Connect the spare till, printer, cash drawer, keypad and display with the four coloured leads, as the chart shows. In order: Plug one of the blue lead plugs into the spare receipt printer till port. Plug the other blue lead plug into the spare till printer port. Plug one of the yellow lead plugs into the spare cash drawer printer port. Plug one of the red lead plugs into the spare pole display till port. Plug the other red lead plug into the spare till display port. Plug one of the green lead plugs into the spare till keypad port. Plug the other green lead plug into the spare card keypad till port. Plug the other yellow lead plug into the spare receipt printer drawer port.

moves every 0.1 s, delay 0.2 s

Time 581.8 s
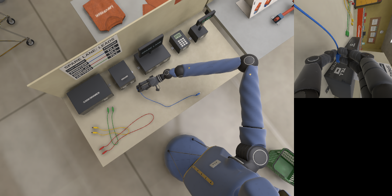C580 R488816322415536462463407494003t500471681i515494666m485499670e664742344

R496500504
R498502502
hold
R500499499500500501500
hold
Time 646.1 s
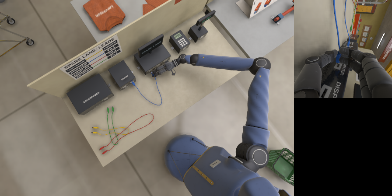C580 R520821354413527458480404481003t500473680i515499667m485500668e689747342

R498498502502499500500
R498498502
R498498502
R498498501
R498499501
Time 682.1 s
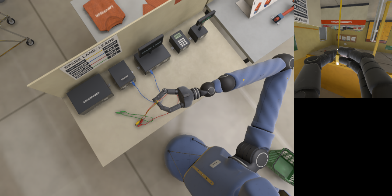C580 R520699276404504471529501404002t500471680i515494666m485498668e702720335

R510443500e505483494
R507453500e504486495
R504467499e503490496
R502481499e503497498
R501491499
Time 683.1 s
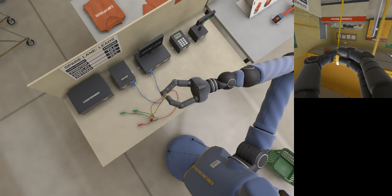C580 R526668277404504471529501404002t500471680i515494666m485498668e703706331

R499500497
hold
hold
hold
hold
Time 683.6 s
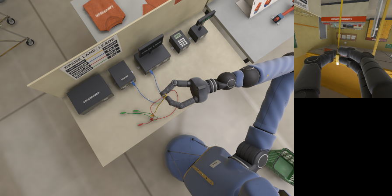C580 R526668276404504471529501404002t500471680i515494666m485498668e703707331

hold
hold
hold
hold
hold
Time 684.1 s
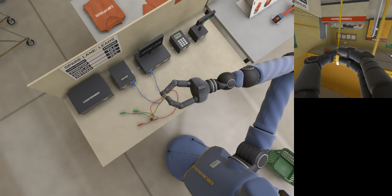C580 R526668276404504471529501404002t500471680i515494666m485498668e703707331

hold
R496518495
R491527493
R483482494e484488501
R479439494e473467497
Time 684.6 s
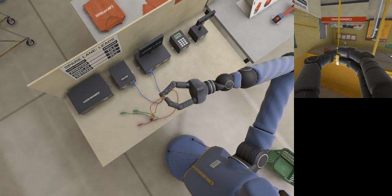C580 R525673276404504471529501404002t500471680i515494666m485498668e703708332

R483480496e485490501
R488537502e502521507
R487507506e493506504
R482454501e478477497
R485485493e487491500
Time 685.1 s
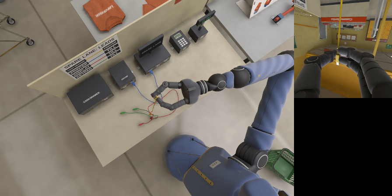C580 R516671276404505471529500404002t500471680i515494666m485498668e695704333

R492539492e504520507
R494512501e500510504
R491457504e487482496
R491453498
R496480494
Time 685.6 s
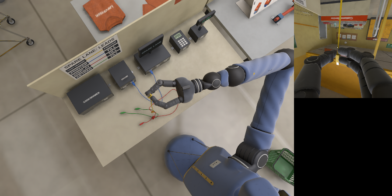C580 R509664277404503471529501404002t500471680i515494666m485498668e688702334

hold
hold
hold
hold
hold
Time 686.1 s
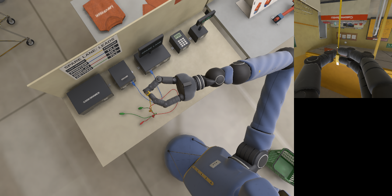C580 R508655277404504471529501404002t500471680i515494666m485498668e685695332

hold
hold
hold
hold
hold
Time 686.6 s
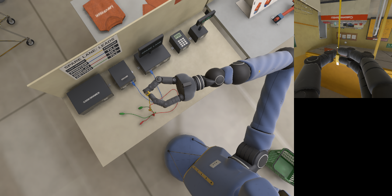C580 R508655276404504471529501404002t500471680i515494666m485498668e685695332

hold
hold
Ri500497496m500497498
Ri500496494m500495497
Ri500495494m500493496
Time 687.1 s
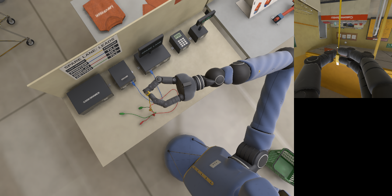C580 R508655276404504471529501404002t500471680i515494666m485498668e685695332

Ri500490492m500489494
Ri500486491m500486492
Rm500485490
hold
Ri500494498m500495497
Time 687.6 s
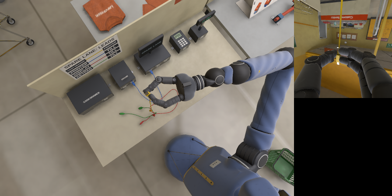C580 R508655276404504471529501404002t500473680i515496664m485499669e684695332

Ri500491497m500493496
Ri500489496m500491495
Ri500488494m500487494
Ri500486491m500487493
Ri500486489m500486492
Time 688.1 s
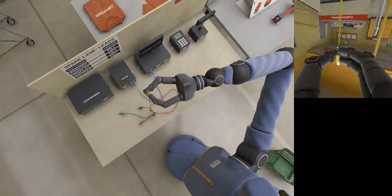C580 R508655276404504471529501404002t500473680i515495666m485499668e685695332

hold
hold
hold
hold
hold
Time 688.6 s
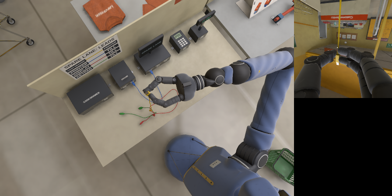C580 R508655276404504471529501404002t500471680i515494666m485498668e685695332

R499533498
R499567498e514536511
R500581500e516541511
R500573498e512537509
R498545495
R496507494500500500500
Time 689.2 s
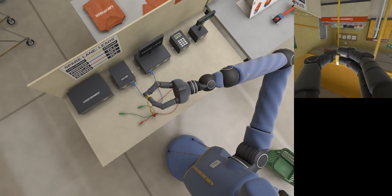C580 R508678277404504472528501404002t500471680i515494666m485498668e688706335

R494450493e491478495
R493403493e484454488
R493384492e480444483
R493390491e478448482
R493425492e483465487
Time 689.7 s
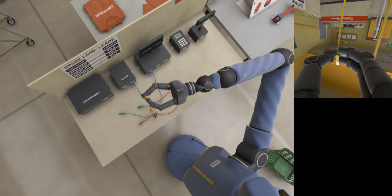C580 R505669275404503471529501404002t500471680i515494666m485498668e684701334

R495513496e501508504
R498592500e516548519
R501624503e520565523
R501612499e515559519
R498570493e506537511
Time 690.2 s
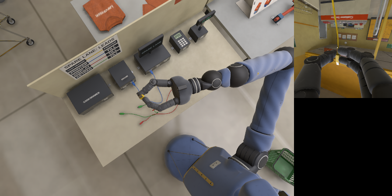C580 R502664273404504472528501404002t500471680i515494666m485498668e681701335

R495517491e499509503
R493453491e492477494
R493403493e486454486
R494384493e482445481
R493390492e480448479
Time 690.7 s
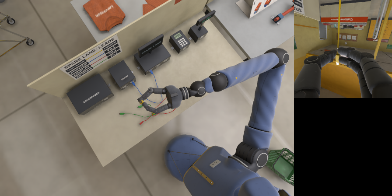C580 R501681272404503472528501404002t500471680i515494666m485498668e680705336

R493422493e484463484
R496486496e497495498
R499533499e507520510
R501545501e509527512
R501532499e507520509
